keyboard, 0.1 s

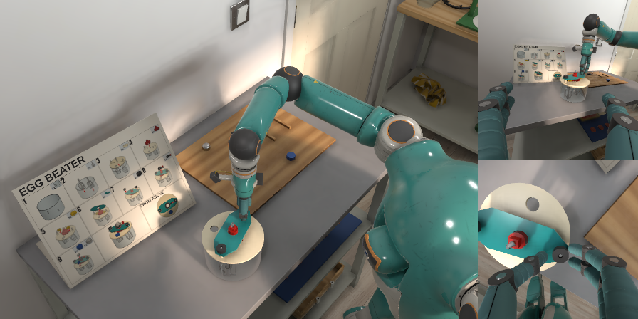R 12 1028 816, 0 100 0, 4 0 100, 30, tips 0 -24 146, 12 23 147, -12 23 147. L 63 972 425, -49 7 87, 87 0 49, 126, tips 0 75 145, 12 -74 147, -12 -74 147. Base. Camera 1170, 0 72 70, 100 0 0

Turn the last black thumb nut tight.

R> d1 w1 q12
